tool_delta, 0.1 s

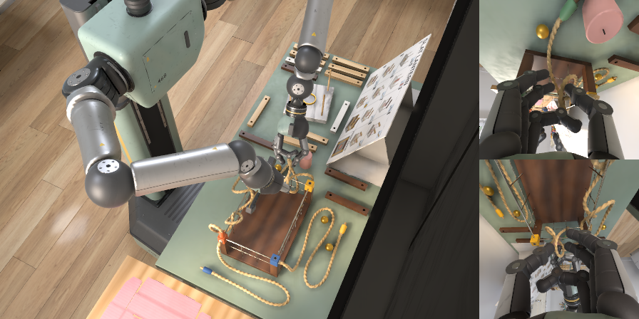R 18 1244 683, 18 92 36, -90 1 43, 15, tips 0 -17 145, 23 20 147, 0 16 147, -23 -21 97. L 67 1330 812, -16 82 -56, 96 0 -27, 15, tips 0 18 145, 23 -24 146, 0 -15 146, -23 22 98. Base. Camera 1442, -5 85 52, 100 6 0

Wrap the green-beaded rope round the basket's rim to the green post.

R500500500500500500501t500500500i500500500m500500500r500500501 L500500500500500500509t500504500i500500500m500495501r500500501 B500500500
